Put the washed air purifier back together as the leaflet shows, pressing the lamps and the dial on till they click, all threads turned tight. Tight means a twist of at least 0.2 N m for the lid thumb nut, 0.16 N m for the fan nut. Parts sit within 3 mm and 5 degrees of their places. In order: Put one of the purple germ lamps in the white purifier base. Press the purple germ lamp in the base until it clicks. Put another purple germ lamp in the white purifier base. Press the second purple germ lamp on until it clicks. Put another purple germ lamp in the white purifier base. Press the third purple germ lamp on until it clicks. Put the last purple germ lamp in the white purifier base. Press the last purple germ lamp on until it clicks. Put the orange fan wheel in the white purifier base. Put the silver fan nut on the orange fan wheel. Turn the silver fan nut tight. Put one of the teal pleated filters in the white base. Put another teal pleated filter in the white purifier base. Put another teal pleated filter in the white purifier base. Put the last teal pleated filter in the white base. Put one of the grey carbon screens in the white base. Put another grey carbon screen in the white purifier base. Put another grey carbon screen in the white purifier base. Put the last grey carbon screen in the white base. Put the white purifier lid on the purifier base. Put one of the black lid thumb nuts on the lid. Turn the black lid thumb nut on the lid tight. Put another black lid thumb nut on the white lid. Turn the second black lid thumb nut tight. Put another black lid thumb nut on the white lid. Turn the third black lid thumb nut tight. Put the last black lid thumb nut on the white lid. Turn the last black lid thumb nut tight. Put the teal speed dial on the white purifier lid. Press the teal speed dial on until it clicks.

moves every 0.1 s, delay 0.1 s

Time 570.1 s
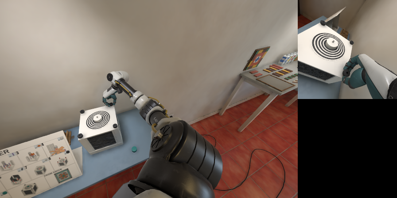C542 R433643394501600500401501487018t515532624i524565625m506565625r490540558l479540553e505602338 E436542

R500498499500543500500r499501499l500501499
R500498499500545500500
R500498499500548500500
R500498500501550500500r500502499
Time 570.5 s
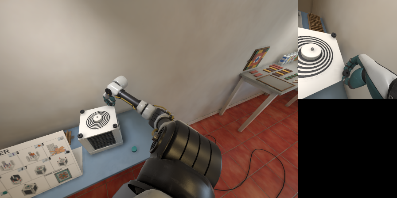C542 R432643394500600499413501549018t516532624i523565625m506565625r490541557l478542551e513611332 E436542

R500498500501550500500
R501498500500550499500
R501498501500550499500
R501498501500550499500
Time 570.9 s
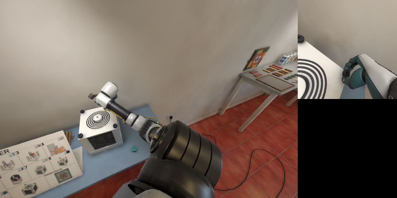C542 R432643394499600499469501595018t516531624i523564625m506564625r490543556l478542551e499619321 E436542

R502498500500550499500t500515496i500495499m500495498
R502498500500550499500
R502497500500550499500
R503497500501537498500t501516495i499497499
